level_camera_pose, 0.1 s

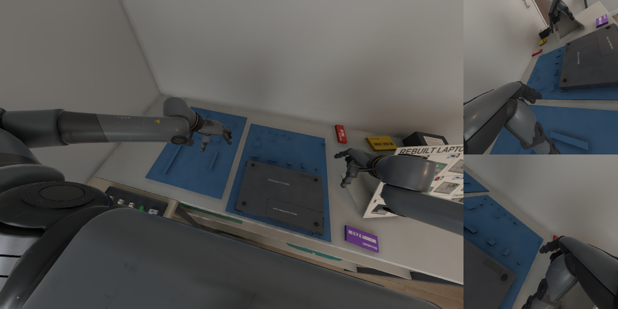R 403 501 263, 0 100 0, 27 0 96, 71, tips 17 -13 121, 29 105 124, 6 44 74, -13 40 66. L -64 509 383, -1 100 0, -91 -1 -41, 96, tips 18 13 122, 29 -104 124, 6 -107 125, -18 -107 121. Base. Head 15 57. Camera 642, 0 84 55, 100 0 0
R601625316500600500527500596071t500500500i500500500m500500500r500500500 L484627346499600500409499459096t500500500i500500500m500500500r500500500 B500500500 E500500

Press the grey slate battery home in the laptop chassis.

done
